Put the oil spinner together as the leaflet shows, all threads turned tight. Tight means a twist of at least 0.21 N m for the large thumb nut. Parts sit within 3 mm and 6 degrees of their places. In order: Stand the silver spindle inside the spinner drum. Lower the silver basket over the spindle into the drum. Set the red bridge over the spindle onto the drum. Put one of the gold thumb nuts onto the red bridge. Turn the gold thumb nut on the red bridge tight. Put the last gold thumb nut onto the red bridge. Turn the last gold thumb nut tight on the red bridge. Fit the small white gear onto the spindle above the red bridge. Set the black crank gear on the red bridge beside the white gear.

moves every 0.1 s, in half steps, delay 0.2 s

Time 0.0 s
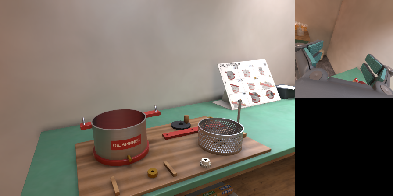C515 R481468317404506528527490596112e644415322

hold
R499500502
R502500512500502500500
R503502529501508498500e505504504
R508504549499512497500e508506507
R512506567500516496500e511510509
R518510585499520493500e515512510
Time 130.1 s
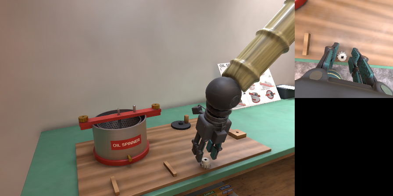C515 R542586389493594534598500521040e629445366

R499502497
hold
R500498500501500498474
hold
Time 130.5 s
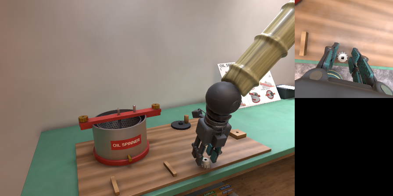C515 R542588388493594534598500521040e629446366

R498500499500500500500
hold
hold
hold
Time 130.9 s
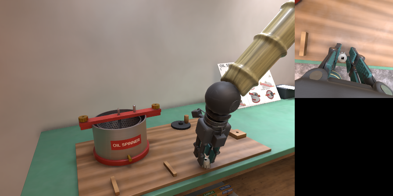C515 R542587389493594534598500521026e628446366

R498490499
R496478500
R485470505
R470466510
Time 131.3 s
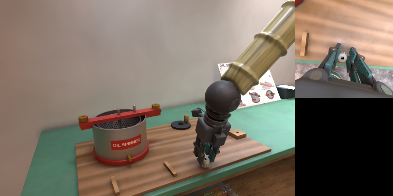C515 R542585389493594534598500521026e629444365

R451456515
R435444521
R428436523
R424434523
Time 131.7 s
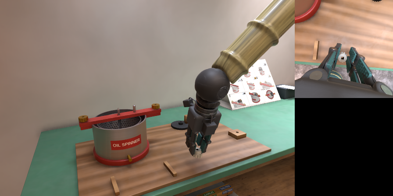C515 R532576392493594534598500521026e623439363

R421434524
R422434527
R423434525502502501500
R421436524
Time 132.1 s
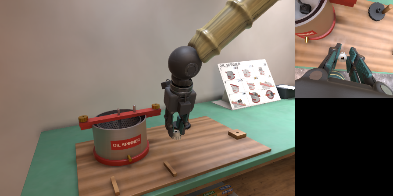C515 R515561398494594534598499520026e614435361

R418442527
R413450529
R411460529
R411468529
